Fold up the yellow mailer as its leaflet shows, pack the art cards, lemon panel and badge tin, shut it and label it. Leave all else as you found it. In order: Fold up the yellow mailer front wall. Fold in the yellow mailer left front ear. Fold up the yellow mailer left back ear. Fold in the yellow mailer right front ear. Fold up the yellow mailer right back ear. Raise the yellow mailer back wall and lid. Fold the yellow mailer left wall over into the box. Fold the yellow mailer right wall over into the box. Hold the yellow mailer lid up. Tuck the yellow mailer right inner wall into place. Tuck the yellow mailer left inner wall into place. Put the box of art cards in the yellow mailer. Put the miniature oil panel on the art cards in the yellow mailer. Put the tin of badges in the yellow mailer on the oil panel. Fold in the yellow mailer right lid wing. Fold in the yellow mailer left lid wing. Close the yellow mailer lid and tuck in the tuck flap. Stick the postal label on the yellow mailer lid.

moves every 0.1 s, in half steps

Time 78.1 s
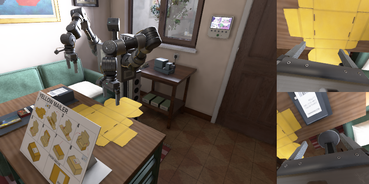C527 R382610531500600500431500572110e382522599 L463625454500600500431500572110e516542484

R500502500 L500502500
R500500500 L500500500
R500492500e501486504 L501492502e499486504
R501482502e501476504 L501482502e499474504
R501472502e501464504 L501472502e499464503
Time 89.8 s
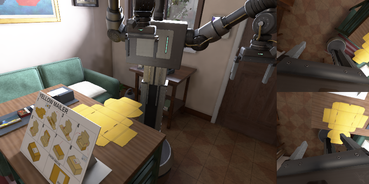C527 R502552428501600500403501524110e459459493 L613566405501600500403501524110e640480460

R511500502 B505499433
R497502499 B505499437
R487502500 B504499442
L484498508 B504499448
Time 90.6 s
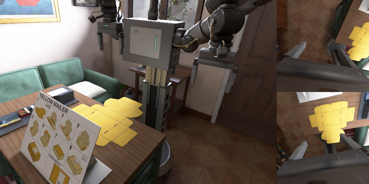C527 R466550442500600499417501555110e449461509 L563565384500600499417501555110e609481424

L510518475 B501499479
R516512461503498501500 L517524464 B501499490
R518510468 L520520472501498502500
hold
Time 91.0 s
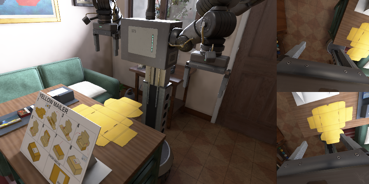C527 R462552440500600501419500558110e451464507 L556567378500600501419500559110e603484418

R501494515
L491488518
hold
hold
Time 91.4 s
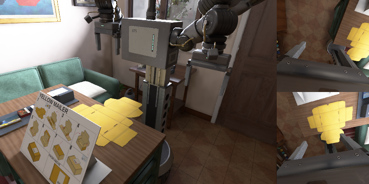C527 R463551441500600500419500558110e451464507 L557566380500600499418500558110e604484419

hold
hold
hold
hold
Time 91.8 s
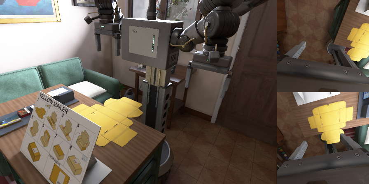C527 R464551439500600501419499558110e451464507 L558567378500600500418500558110e604484419

R476514515500540500460 L532510501499492504460 B500500500
R456532520500580500460e437512501 L572528494500484511460e576530522
R448542520498598501460e418518501 L594550495503480516460e595546530
R444544522498598501500e424518506 L592566504506482517460e597564529
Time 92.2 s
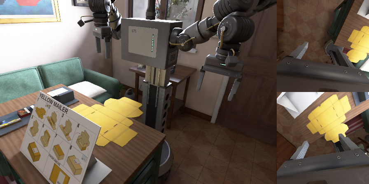C527 R456556443500600500453500588095e440466507 L570572378493600500414494550089e617490422

R436550529496598501460 L577586520507484519460
R429556533496598501460 L552602533510488522460e588600522
R425560533496598501460 L518620545512492523460e567600515
R421566530494600502460 L487636553515498524460e551606507
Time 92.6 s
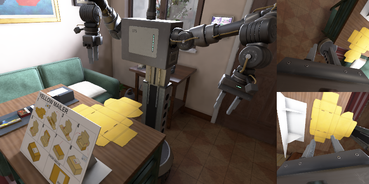C527 R444566449499600498515502599052e424472508 L582589383479598505412478541038e636512427

R425572526494598500460e414548509 L444644564517508526469e530632489
R428574525492596501470e414556509 L413640571517516526500e511666477
R438566522492584501500e434546511 L397612570514520523500e490688478
R449556518493570498500e455534510 L393584565510522518500e469676479
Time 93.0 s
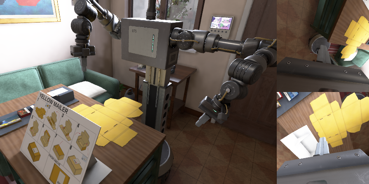C527 R427582455496600494580507560000e407483509 L566621398460589521422455544000e639547423

R457550517493562498500e455538510 L390568562506524517500e450632473
R453560517491570499500e442556510 L370566577506534517500e425612463
R445574517489584498500 L338564595505544520500e395594443
R440584515486592496500 L323552607498554518500e367570430
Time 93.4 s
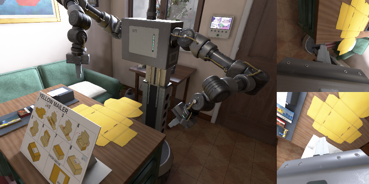C527 R419592458494599491598508518000e395495511 L543633412456583534439445556000e623574415

R441588512483596495500 L330538613493562515500e347548427
R448588510481598494500e444588515 L349526614485568512500e328530431
R455588510478596493500 L376518607478570510500e319504438
R458586508478596493500 L406516588472568505500e328476450
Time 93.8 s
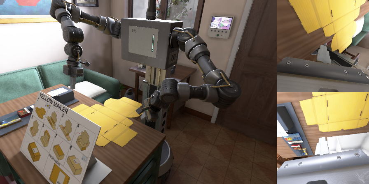C527 R407611460489598485586502449000e384513514 L509640436467582546477446581000e587582401

R461584505476596492500 L432516571467568503500e330456462
R470578500473594488500 L458518544462564501500e345444476
R474578499472594487500 L476520521459562497500e355428485
R476574498469594485500 L486518496458556494500e366414494
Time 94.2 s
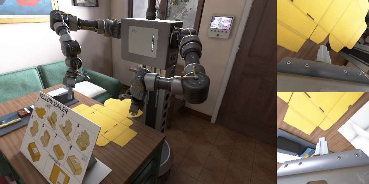C527 R399630461483596476524481405000e378529516 L495644449488594532527472592000e554571395

R478568497467594484500 L494514477458550494500e382402501
R483560495464592481500 L501510461459544493500e402418511
R488554496463588479500 L505504454461538492500e419428516
R495538498473564484500 L505502465473524495500e445446513
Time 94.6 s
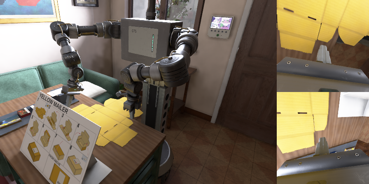C527 R395642460476592468465461415000e376545519 L494646443499600508553494584000e532555397

R497516499487528494500 Le477472506
L501502497498502501500
R502500499
L502504499
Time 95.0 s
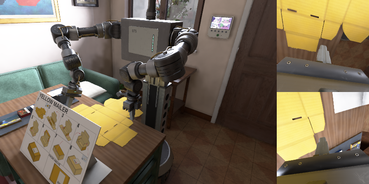C527 R394645460474590464446456428000e376547520 L494646440500600499560501580000e529552398

R500518500 L501520502
R498540501 L499540503
R498554501 L496554501
R497554499 L497556499
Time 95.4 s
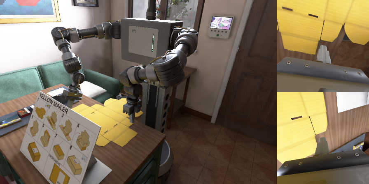C527 R394652460474590465447456428000e376552520 L494653440500600500559500580000e530558399

R497544499 L499546498
R500532500 L500532500
R501522502 L501522502
R501518502 L500518500
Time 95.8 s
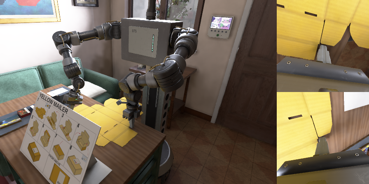C527 R394658460474590465447456428000e377558520 L494660440500600500559500580000e530564400

R500512500 L500514500
hold
hold
R511508496 L503508497
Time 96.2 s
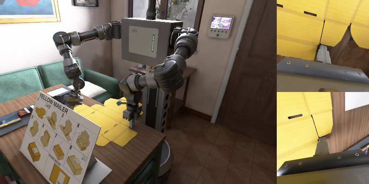C527 R394659460473590464447455428000e377558520 L494661440500600500559501580000e530564400

R523506494 L509508495
R533506493501498497500 L516508492e512488492
R531506491 L528508490
R529506492e508494480 L530508489
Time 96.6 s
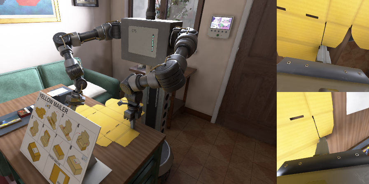C527 R398659459474590464447456428000e379559517 L496661439499600500559501580000e532564399

R525506493e510494480 L527506493
R518504498
R510502499 L505502496
hold
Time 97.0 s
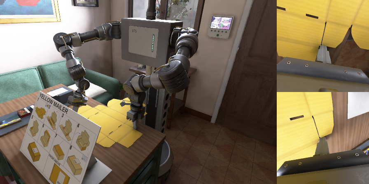C527 R401659458474590465447456427000e380559514 L500661438500600500559500580000e535563398

L499502498500498500500
R503502501 L498502501
L498502501500500500500
R502500499
